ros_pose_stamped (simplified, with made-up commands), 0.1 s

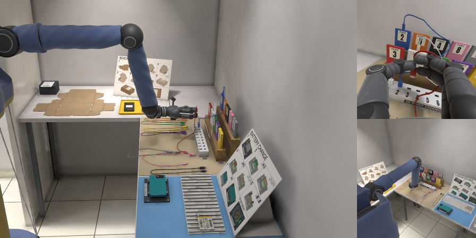R 329 -1147 158, 20 -98 -5, -97 -21 13, 0, tips 0 -13 159, 15 3 158, -15 11 161. Base. Camera -1654 -1013 1012, 91 -1 -42, 0 -100 3
pose: {position: {x: 0.3289, y: -1.1475, z: 0.1578}, orientation: {x: 0.590, y: -0.419, z: 0.505, w: 0.471}}
gripper: {position: 0.0000}
thumb: {thumb_x: 0.0000, thumb_y: -0.0126, thumb_z: 0.1589}
index: {index_x: 0.0152, index_y: 0.0029, index_z: 0.1582}
middle: {middle_x: -0.0152, middle_y: 0.0115, middle_z: 0.1606}
base: {forward: 0.0000, left: 0.0000, turn_left: 0.000}

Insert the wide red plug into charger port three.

pose: {position: {x: 0.3299, y: -1.1487, z: 0.1474}, orientation: {x: 0.589, y: -0.417, z: 0.505, w: 0.474}}
thumb: {thumb_x: 0.0000, thumb_y: -0.0058, thumb_z: 0.1543}
index: {index_x: 0.0152, index_y: 0.0008, index_z: 0.1567}
middle: {middle_x: -0.0152, middle_y: 0.0040, middle_z: 0.1572}
